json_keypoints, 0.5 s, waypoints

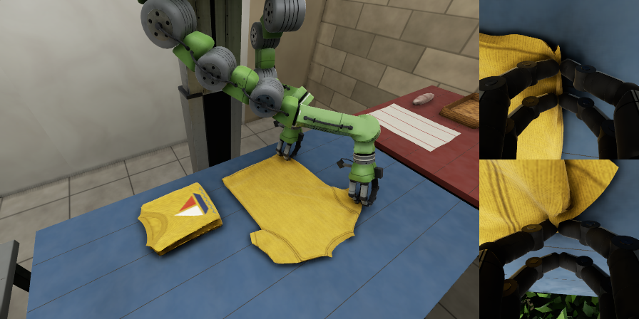R 601 215 28, 42 0 -91, -12 99 -6, 0, tips 18 -8 144, 18 7 143, -18 4 143, -18 -5 143. L 279 152 18, 0 0 -100, -18 98 0, 0, tips 19 7 144, 18 -8 143, -18 -8 144, -18 7 144. Base. Camera 762 -388 612, -63 40 -67, 51 86 2
{"right": {"points": [550.9, 215.7, 137.0, 602.3, 205.3, 28.7, 599.9, 225.1, 27.5], "thumb": [18.5, -8.1, 144.4], "index": [18.4, 6.7, 142.9], "middle": [-18.4, 4.5, 142.6], "ring": [-18.4, -5.0, 142.5]}, "left": {"points": [279.1, 151.8, 138.2, 277.1, 161.4, 18.2, 280.7, 141.7, 18.3], "thumb": [18.7, 7.3, 143.8], "index": [18.4, -8.0, 143.5], "middle": [-18.4, -7.9, 143.5], "ring": [-18.4, 6.9, 143.7]}, "base": [0.0, 0.0, 0.000]}

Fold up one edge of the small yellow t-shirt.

{"right": {"points": [556.4, 194.8, 175.4, 604.4, 183.9, 65.5, 602.3, 203.7, 64.4], "thumb": [18.5, 15.9, 129.4], "index": [18.4, -25.3, 121.8], "middle": [-18.4, -26.4, 121.5], "ring": [-18.4, 25.5, 122.0]}, "left": {"points": [279.9, 140.8, 159.1, 278.2, 150.2, 39.0, 281.3, 130.4, 39.1], "thumb": [18.7, -15.1, 130.0], "index": [18.4, 25.2, 121.4], "middle": [-18.4, 25.2, 121.9], "ring": [-18.4, -26.5, 121.1]}, "base": [0.1, 0.0, 0.000]}
